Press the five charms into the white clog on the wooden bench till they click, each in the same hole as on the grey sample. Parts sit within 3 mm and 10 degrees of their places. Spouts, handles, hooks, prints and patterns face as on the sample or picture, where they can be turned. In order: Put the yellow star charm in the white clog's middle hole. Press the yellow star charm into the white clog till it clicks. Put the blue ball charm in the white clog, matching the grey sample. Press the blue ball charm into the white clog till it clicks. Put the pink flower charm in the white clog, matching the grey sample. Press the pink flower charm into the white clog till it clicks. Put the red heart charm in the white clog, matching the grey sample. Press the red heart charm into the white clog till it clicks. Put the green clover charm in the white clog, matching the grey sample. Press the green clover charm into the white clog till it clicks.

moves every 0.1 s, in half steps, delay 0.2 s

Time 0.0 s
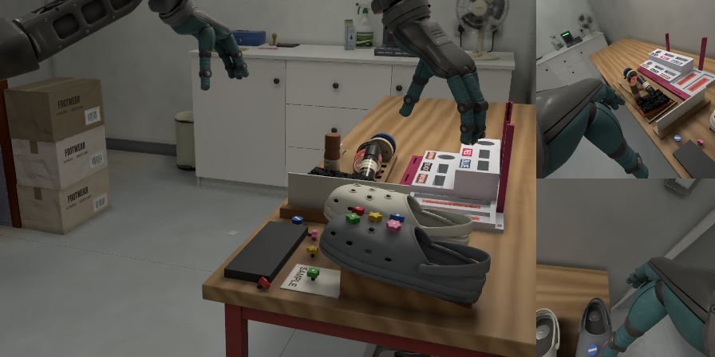C518 R564547462502599515564510424096t515488623i521606624m504606625r487607622e573432419 L483544539525597492447506415096t515512623i521394624m504394625r487393622e392528467

hold
Lm500502500
Li498500500m500519499r500511501
Li496500500m500544485r500542494
Li495500500m502555462r502563467
Lm502540457r503550448
Li498500500m502517470r502522457
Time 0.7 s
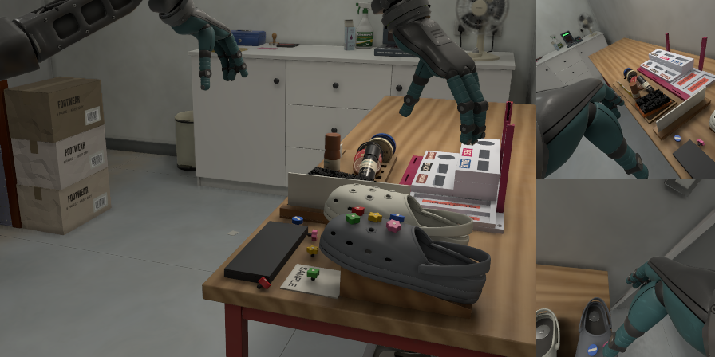C518 R564547462502599515564510424096t515488623i521606624m504606625r487607622e573432419 L483544539525597492447506415085t515512623i518395624m504429617r487424620e392528467

Lr501502478
Lm500501494r500500492
Lm500500495r500500496
B504500499
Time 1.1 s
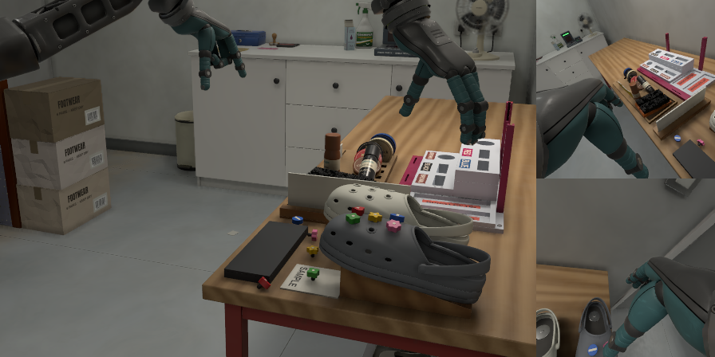C518 R565547462502599515564510424096t515488623i521606624m504606625r487607622e573432419 L483544539525597492447506415071t515512623i515395624m506457579r490460569e392528467

B513500495
B526500490
B539500486
B550501482
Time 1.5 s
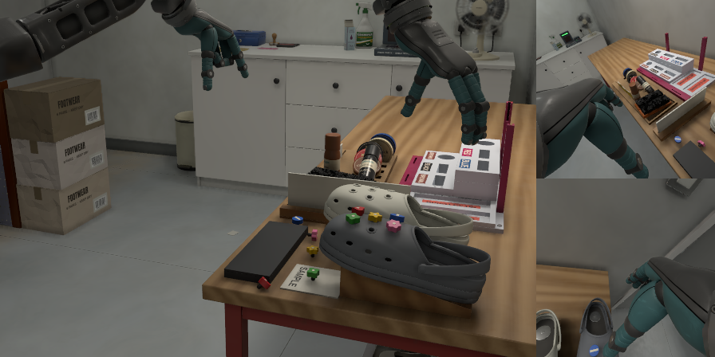C518 R566547463502599515564510424096t515488623i521606624m504606625r487607622e573432421 L485544541524597491446506416072t515512623i515395624m506457574r490460566e393528469

B559501478
B565502476
B568504475
B568505475
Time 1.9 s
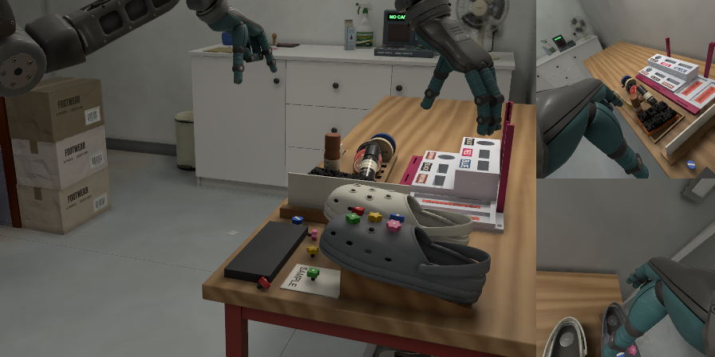C518 R579547479503599515559510420096t515488623i521606624m504606625r487607622e584432436 L503544561524597490441506419072t515512623i515395624m506457574r490460566e407528496

B565505476
B559506478
B550507481
B540506485
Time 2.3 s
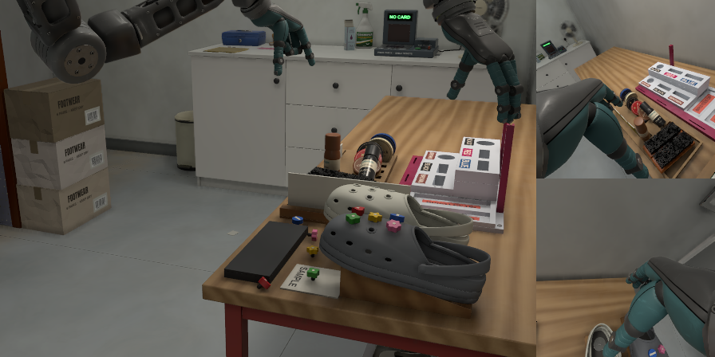C518 R591546494504599514554510416096t515488623i521606624m504606625r487607622e592432449 L521544581523597489436506423072t515512623i515394624m506457574r490460566e419528518

B528504489
B515502494
hold
hold
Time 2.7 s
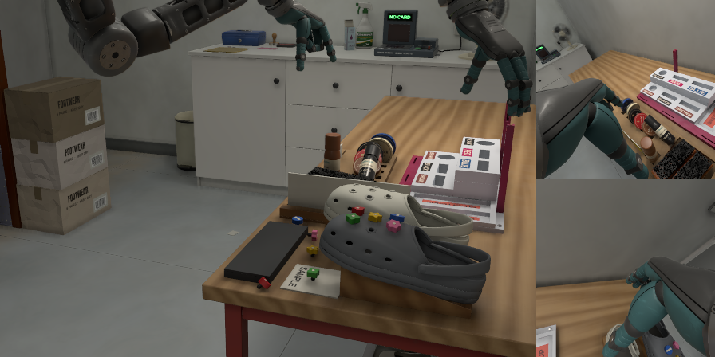C518 R598546504505599514551510414096t515488623i521606624m504606625r487607622e599432460 L531544593523597488433506426072t515512623i515394624m506457574r490460566e429528537

hold
hold
hold
hold
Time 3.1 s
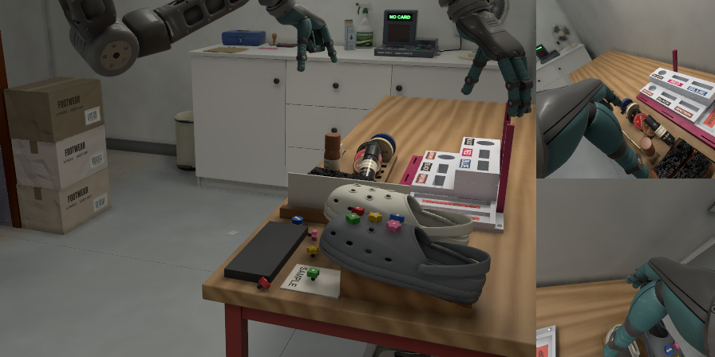C518 R598547503505599514551510414096t515488623i521606624m504606625r487607622e599432460 L531544593523597488433506426072t515512623i515394624m506457574r490460566e429528538

L497506490t500494502i500506502
L496512478t500488501i500511501
L493524458t500489501i500512501
L491530444499502498500t500489500i500511500
L486542428t500490500i500512500
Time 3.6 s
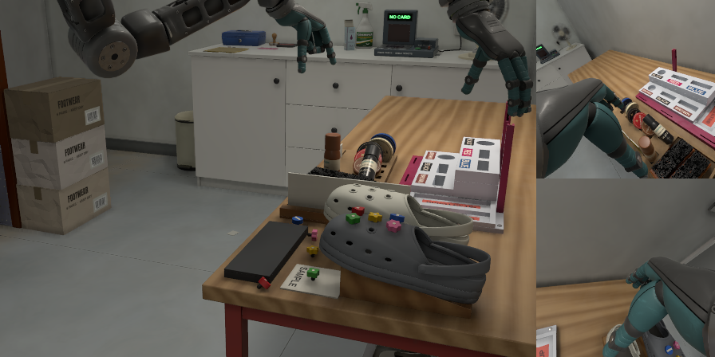C518 R598547503505599514551510414096t515488623i521606624m504606625r487607622e599432460 L531545591523597487433506426063t515506625i515401626m506457574r490460566e428529537

L485546419496504498500t500488500i500512500
L485550414495504496500t500489500i500511500
L484548415495504496500t500490500i500512500
L484548415495506496500t500490500i500512500
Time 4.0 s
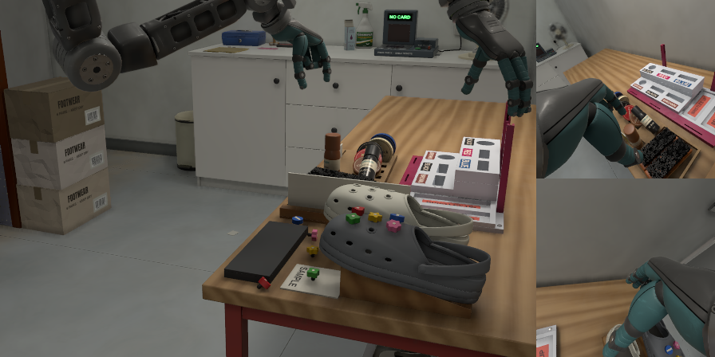C518 R598547503505599514551510414096t515488623i521606624m504606625r487607622e599432460 L528553578524596486432506427040t515492625i515417626m506457574r490460566e422534529

L484548415495506496500t500491500i500505500
L484548415495506496500t500499500
L485550414495504496500t501491498i501513497m500500499r500500499
L484550415495504496500t500496500i500503500m500499500r500500499
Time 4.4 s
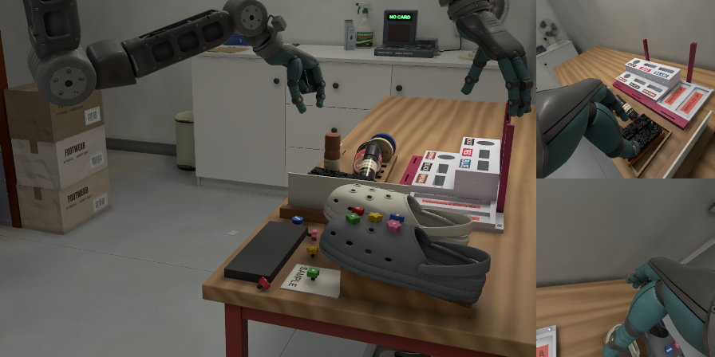C518 R598547503505599514551510414096t515488623i521606624m504606625r487607622e599432460 L525562560526595482430506429021t515480625i516430626m506457574r490460566e414538518

L484548415495504496500t501486497i501513497m500500499r500500499
L484548415493506498500t499500501i499495501m500500501r500500501
L484548415495506496500r500500501
L484550415495506496500
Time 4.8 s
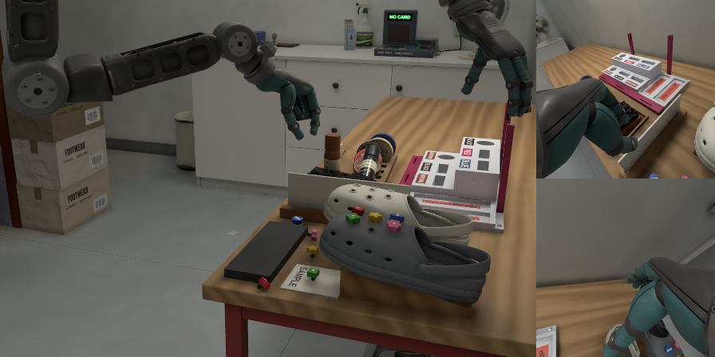C518 R598547503505599514551510414096t515488623i521606624m504606625r487607622e599432460 L522572543527594478428505431011t516472624i516437625m506456574r490460565e406540506

L484550415495504496500
L484550415495504496500t500501500
L485548416495504496500
L487548422
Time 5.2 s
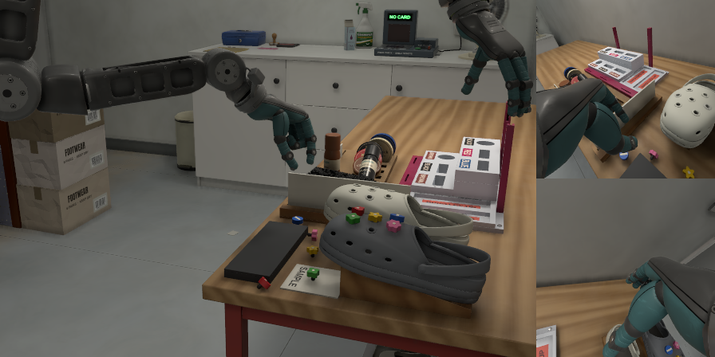C518 R598547503505599514551510414096t515488623i521606624m504606625r487607622e599432460 L519582525529592474425504434015t515474625i515432625m506456575r490460566e399540496

L493544433498502497500
L498538454
L501530472
L502516489
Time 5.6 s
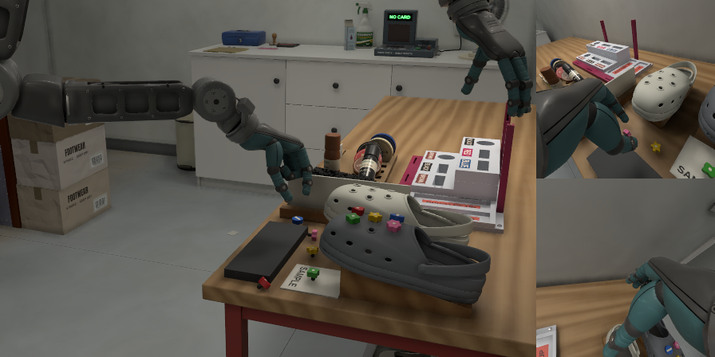C518 R598547503505599514551510414096t515488623i521606624m504606625r487607622e599432460 L516592509530591471424504435015t515474625i515432625m506456575r490460566e396539486

L502506496
hold
hold
hold
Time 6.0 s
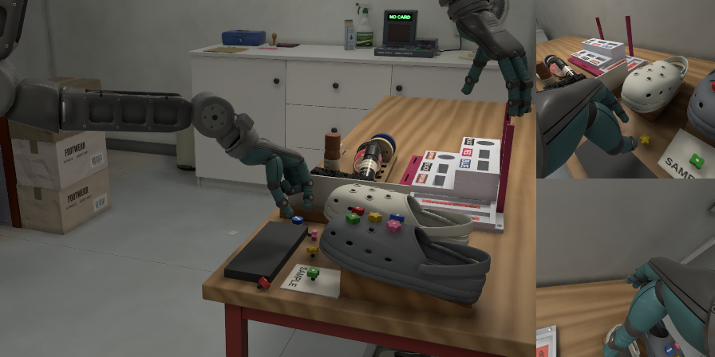C518 R598547503505599514551510414096t515488623i521606624m504606625r487607622e599432460 L516596505530590470424504435015t515474625i515432625m506456575r490460566e396539483

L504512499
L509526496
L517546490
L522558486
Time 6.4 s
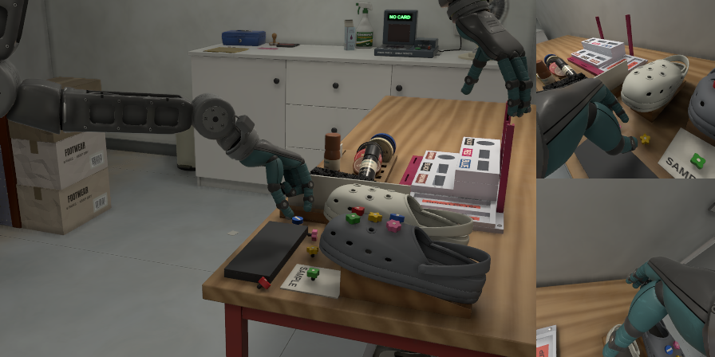C518 R598547503505599514551510414096t515488623i521606624m504606625r487607622e599432460 L517598505530591470424504435015t515474625i515432625m506456575r490460566e396539483

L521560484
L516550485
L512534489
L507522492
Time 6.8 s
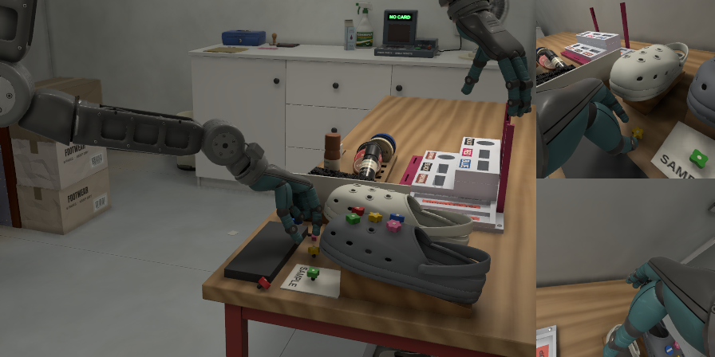C518 R598547503505599514551510414096t515488623i521606624m504606625r487607622e599432460 L521608503530590470424504435015t515474625i515432625m506456575r490460566e402540482

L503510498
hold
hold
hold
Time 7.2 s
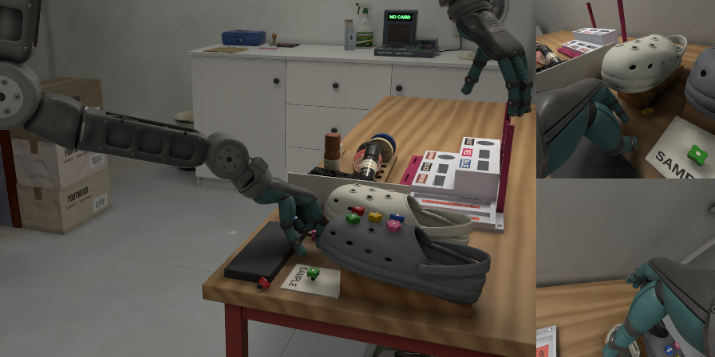C518 R598547503505599514551510414096t515488623i521606624m504606625r487607622e599432460 L522613501530591470424504435015t515474625i515432625m506456575r490460566e405541481

hold
L495486504
L492474509
L490466513
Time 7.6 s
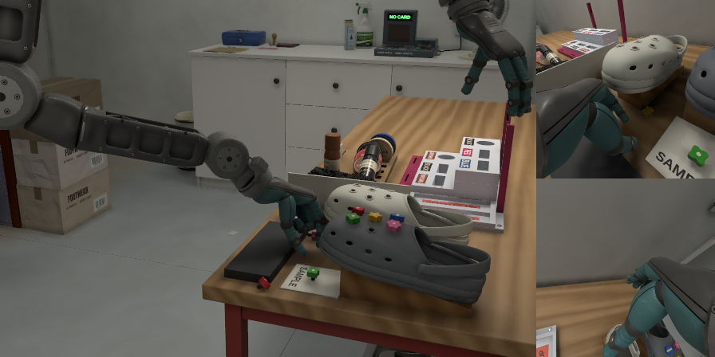C518 R598547503505599514551510414096t515488623i521606624m504606625r487607622e599432460 L522612501530591470424504435015t515474625i515432625m506456575r490460566e405541481

L490470513
L493480508
L497492502
hold
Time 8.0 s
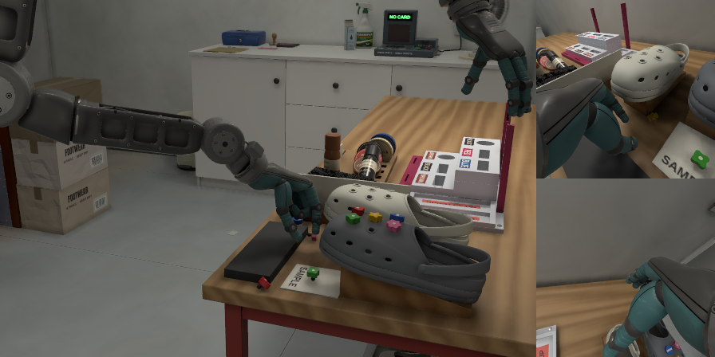C518 R598547503505599514551510414096t515488623i521606624m504606625r487607622e599432460 L520606504530591470424504435015t515474625i515432625m506456575r490460566e402540482

hold
L494500499502502499500t500512500i500488500
L490500500506506495500t500523500i500477500
L480500500514512492500t500526500i500474500
L474498502519516488500
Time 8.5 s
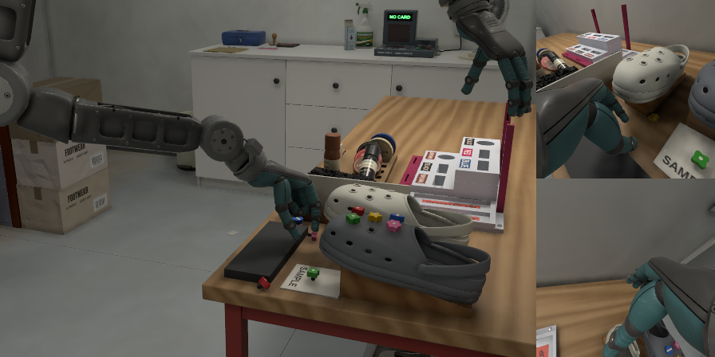C518 R598547503505599514551510414096t515488623i521606624m504606625r487607622e599432460 L519606504531591471423505436025t515481625i515425626m506456575r490460566e400540483

L470494503524520485500
L472492503526524485500
L478488504529524486500
L484484505529524486500
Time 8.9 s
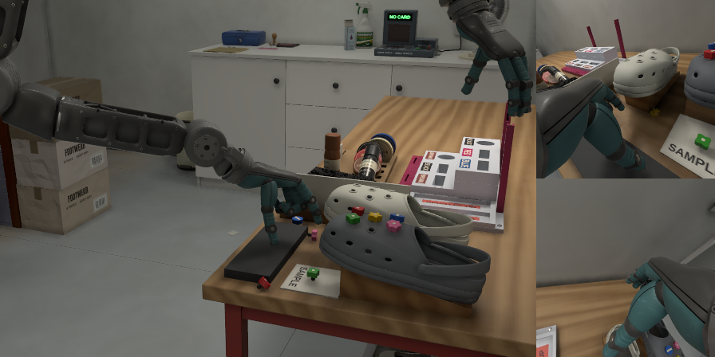C518 R598547503505599514551510414096t515488623i521606624m504606625r487607622e599432460 L514605505536591480417521447058t515503625i515403626m506456575r490460566e392537489

L488482504529524486500
L491482504529524488500
L494482502529524488500
L497482502530522490500
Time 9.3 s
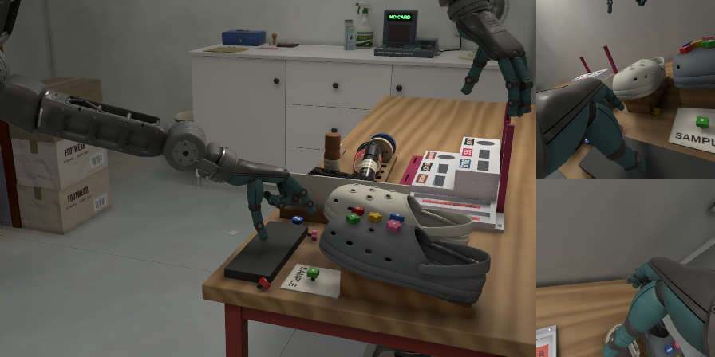C518 R598547503505599514551510414096t515488623i521606624m504606625r487607622e599432460 L512602506541591491413536465058t515503625i515403626m506456575r490460566e387535494

L498482501530522490500
L502484499531522492500
L503488498531524492500
L503490498532522493500
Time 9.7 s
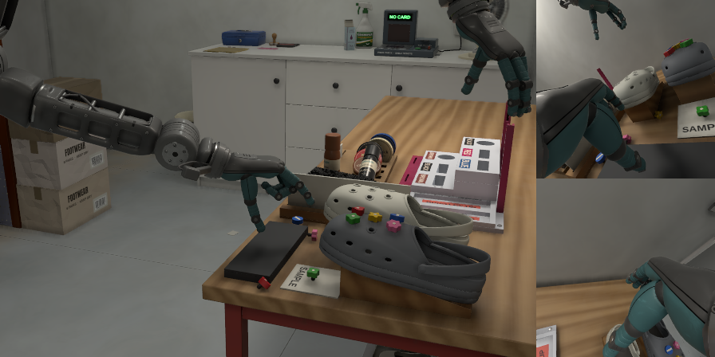C518 R598547503505599514551510414096t515488623i521606624m504606625r487607622e599432460 L511598506547588503412547488058t515503625i515403626m506456575r490460566e384533499

L504492495532522493500
L504494492534522495500
L504498492534522495500
L507502492533520498500
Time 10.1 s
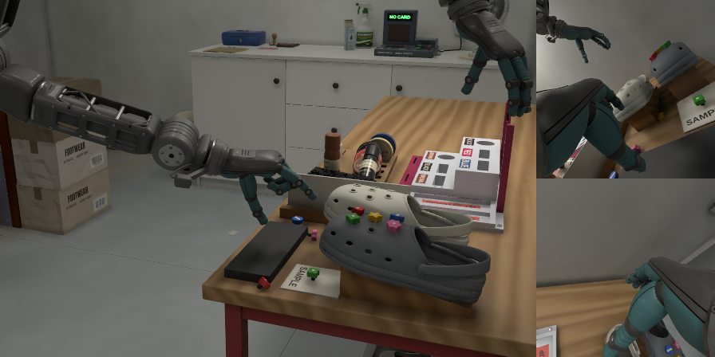C518 R598547503505599514551510414096t515488623i521606624m504606625r487607622e599432460 L512595506554583516416551517058t515503625i515403626m506456575r490460566e384532504

L507506490533520498500
L509508488533520498500
L509510488534520499500
L509512488534518499500
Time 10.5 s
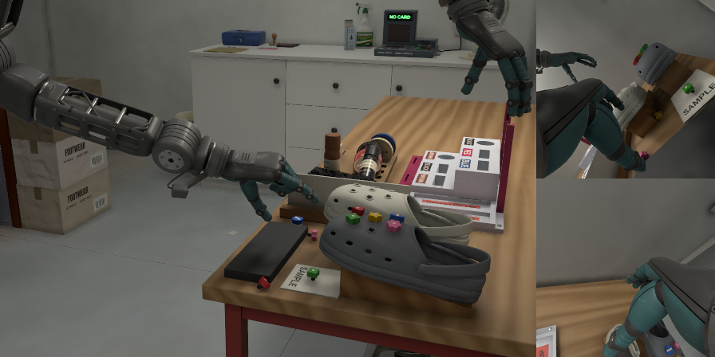C518 R598547503505599514551510414096t515488623i521606624m504606625r487607622e599432460 L514596505558577527421546540058t515503625i515403626m506456575r490460566e385533507

L510516487536518501500
L510520487536516501500
L513520488537516503500
L516522485535516504500
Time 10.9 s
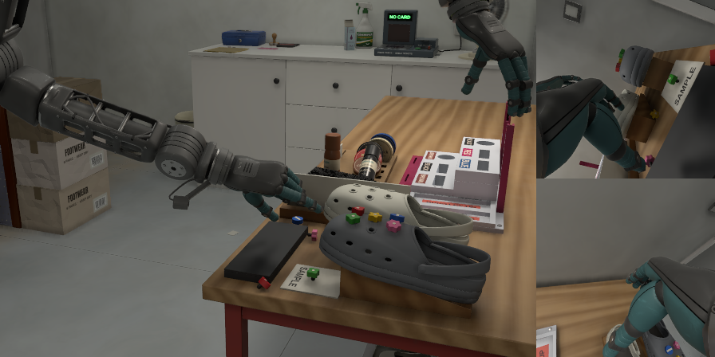C518 R598547503505599514551510414096t515488623i521606624m504606625r487607622e599432460 L516598503563568537428533560058t515503625i515403626m506456575r490460566e388534507

L519522488535516504500
L522522489535514504500
L524522489536514505500
L527522490536512505500
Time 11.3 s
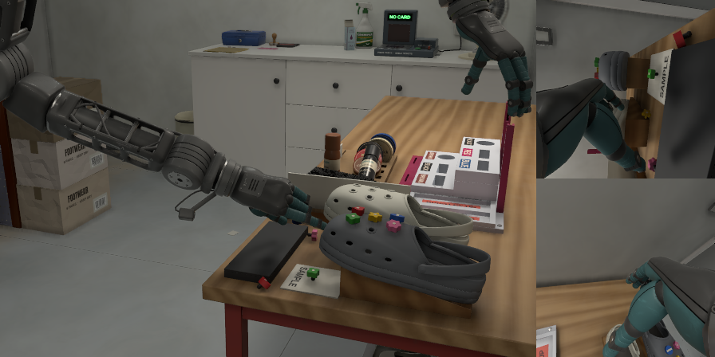C518 R598547503505599514551510414096t515488623i521606624m504606625r487607622e599432460 L519602501566560545434518573058t515503625i515403626m506456575r490460566e392536506

L531518495535510504500
L531514495531510505500
L526508495524508505500
L517504502515504504500
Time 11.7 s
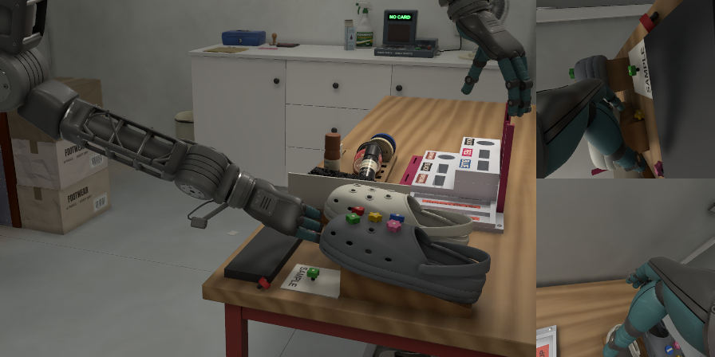C518 R598547503505599514551510414096t515488623i521606624m504606625r487607622e599432460 L525606499569548555441494580058t515503625i515403626m506456575r490460566e400539505

L507502500
hold
hold
hold
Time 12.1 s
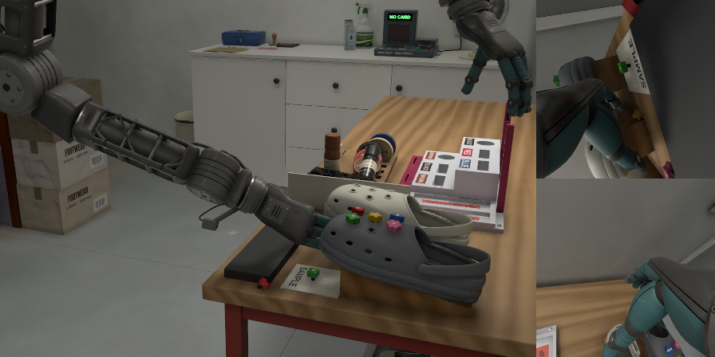C518 R598547503505599514551510414096t515488623i521606624m504606625r487607622e599432460 L528607499569544557443485581058t515503625i515403626m506456575r490460566e403540506

L505510504
L510520507
L511526512
L506524515
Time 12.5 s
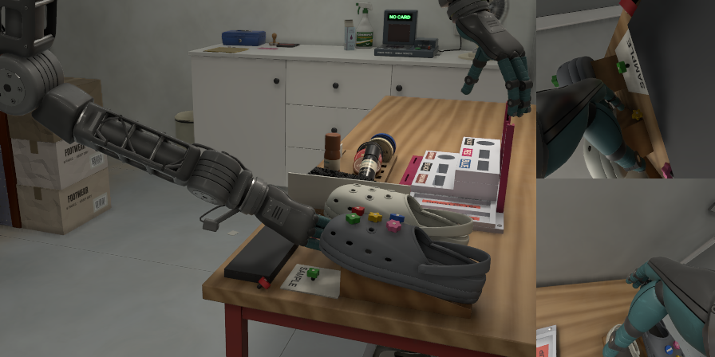C518 R598547503505599514551510414096t515488623i521606624m504606625r487607622e599432460 L529608499569544557443485581058t515503625i515403626m506456575r490460566e403540506

L490516517
L480506520
L471502522
L471500522
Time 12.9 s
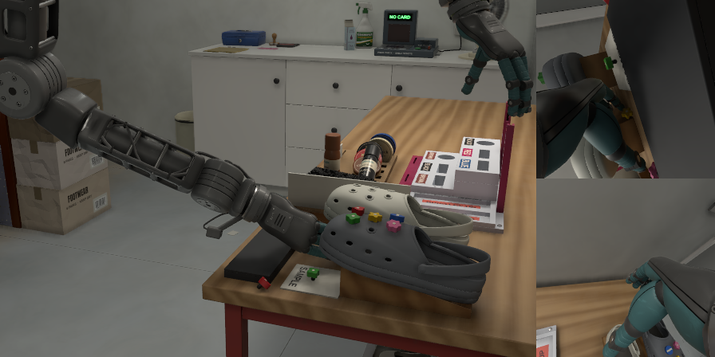C518 R598547503505599514551510414096t515488623i521606624m504606625r487607622e599432460 L528612503569544557443485581058t515503625i515403625m506456575r490460566e404540503

L470500520
L470500520
L472500519
L476500518
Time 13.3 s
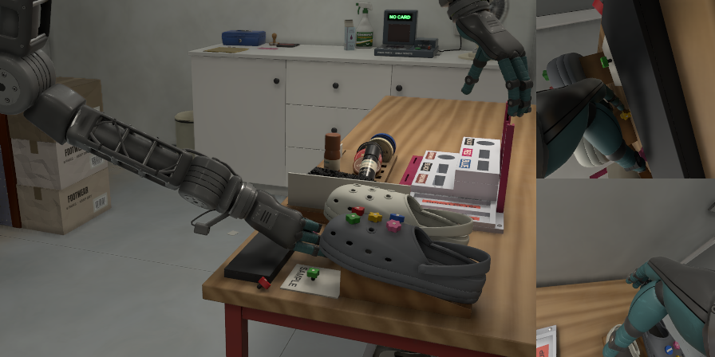C518 R598547503505599514551510414096t515488623i521606624m504606625r487607622e599432460 L523612506569544557443485581058t515503625i515403625m506456575r490460566e400539505

L484500512
L491498504
L495490496
L494482489501500502500
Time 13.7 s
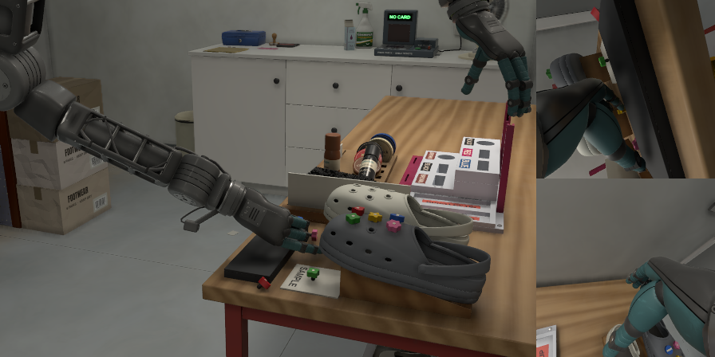C518 R598547503505599514551510414096t515488623i521606624m504606625r487607622e599432460 L518612509569544557443485581058t515503625i515403625m506456575r490460566e396538506

L493476488
L493476490
L495484494
L498494497
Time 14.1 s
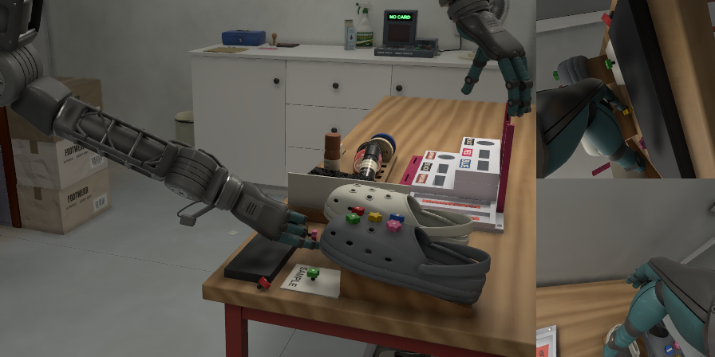C518 R598547503505599514551510414096t515488623i521606624m504606625r487607622e599432460 L517608508569545557443484581058t515503625i515403625m506456575r490460566e394536508

hold
hold
L503500498497502500500t500496500i500506500
L506500495494506502500t500490500i500512500
L509500496492512503500t500490500i500511500
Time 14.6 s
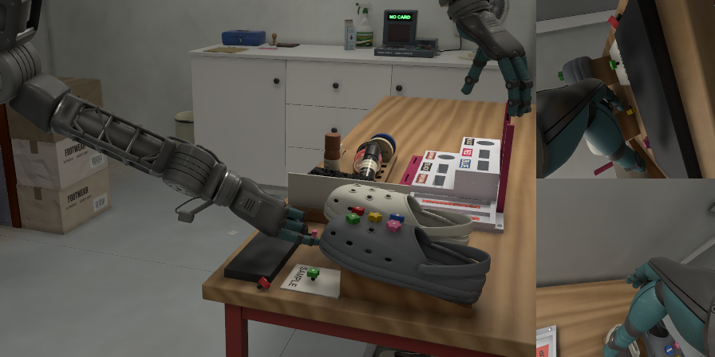C518 R598547503505599514551510414096t515488623i521606624m504606625r487607622e599432460 L517607507569545557443484581058t515503625i515403625m506456575r490460566e393536509

L510500497491516504500t500491500i500511500
L509500496489516506500t500491500i500512500
L509500496489516506500t500491500i500512500
L509500496488518504500t500492500i500511500
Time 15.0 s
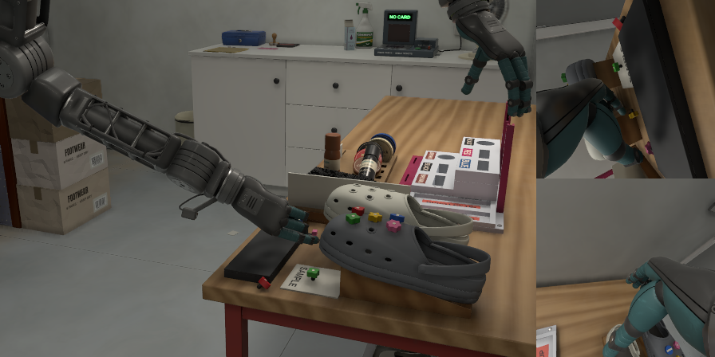C518 R598547503505599514551510414096t515488623i521606624m504606625r487607622e599432460 L519607506572548550449488585041t515492625i515416626m506456575r490460566e397534519

L511502494488518504500t500491500i500506500
L511500494490518503500t500491500i500504500
L509500496490518503500t501491498i501512497m500500499r500500499
L508500497490518503500t500496500i499501500m500500499r500500499
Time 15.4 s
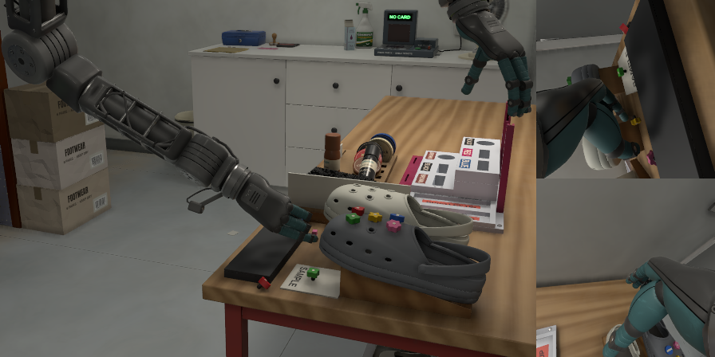C518 R598547503505599514551510414096t515488623i521606624m504606625r487607622e599432460 L521607504576554537460493591024t515482625i515430626m506457574r490460566e403530532

L508500497490518503500t500499500i499498500m500499500r501500500
L511502494490518500500m500500501r500500501
L510502493490518500500
L511502494490518500500
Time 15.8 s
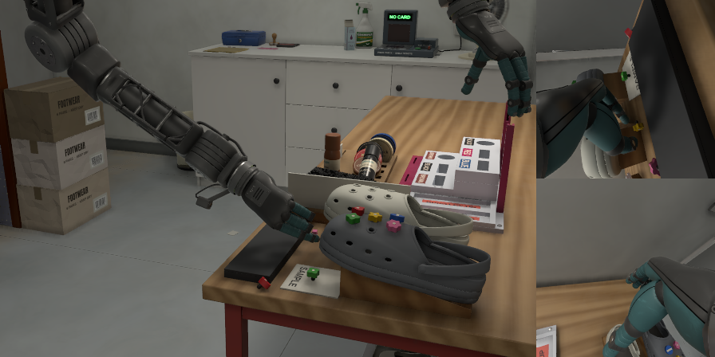C518 R598547503505599514551510414096t515488623i521606624m504606625r487607622e599432460 L522607503578558524472499596015t515475625i515433625m506456574r490460566e410526540

L511500494490518500500
L511500494492514499500
L506502495494510499500
L504502495497506500500
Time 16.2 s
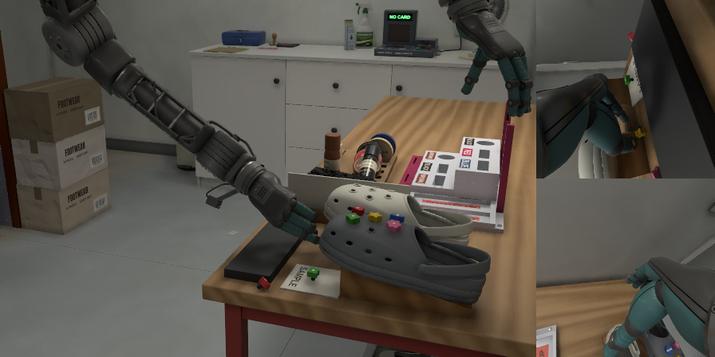C518 R598547503505599514551510414096t515488623i521606624m504606625r487607622e599432460 L525608501581558509484506599016t515475625i515432625m506456575r490460566e417524544

L502500499
hold
hold
hold
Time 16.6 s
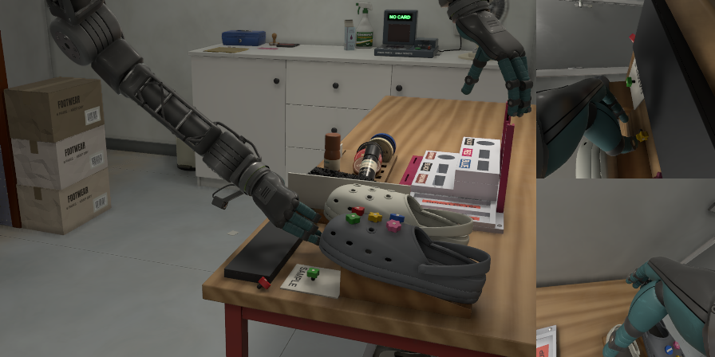C518 R598547503505599514551510414096t515488623i521606624m504606625r487607622e599432460 L526608500581558504489508599016t515475625i515432625m506456575r490460566e420524544

L507512502
L511522502
L513528498
L513524490
L507516480
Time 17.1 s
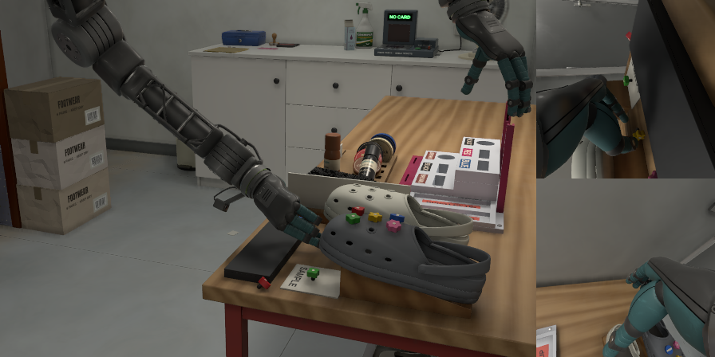C518 R598547503505599514551510414096t515488623i521606624m504606625r487607622e599432460 L527610500581558504489508599016t515475625i515432625m506456575r490460566e421525543

L506506471
L501500467
L501500467
L502500479
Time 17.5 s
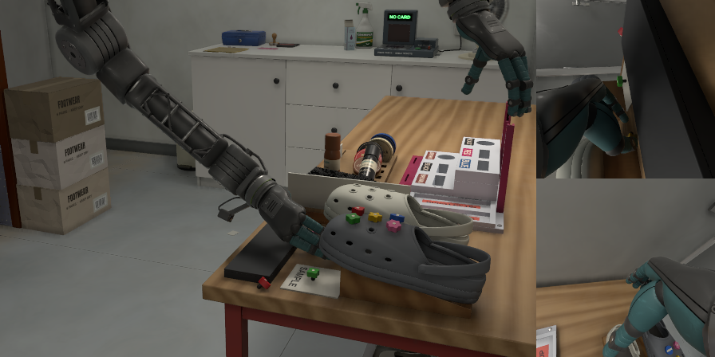C518 R598547503505599514551510414096t515488623i521606624m504606625r487607622e599432460 L529613497581558504489508599016t515475625i515432625m506456575r490460566e423527539

L500498490
L494490505499504498500
L491484514500508497500
L491482524505516494500
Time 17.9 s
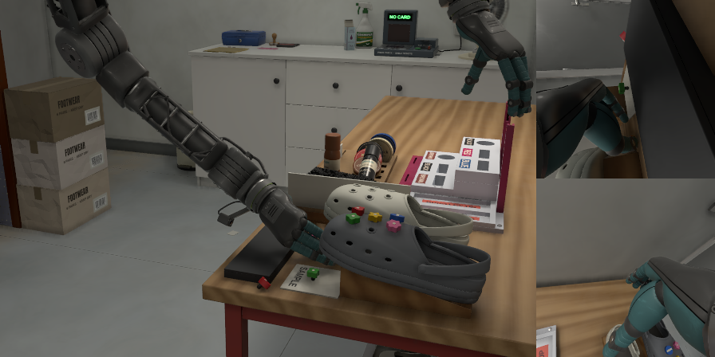C518 R598547503505599514551510414096t515488623i521606624m504606625r487607622e599432460 L529613492581558504489508599016t515475625i515432625m506456575r490460566e423528538

L494486532509522488500
L498492534508522487500
L500498530507518490500
L502500516505512494500
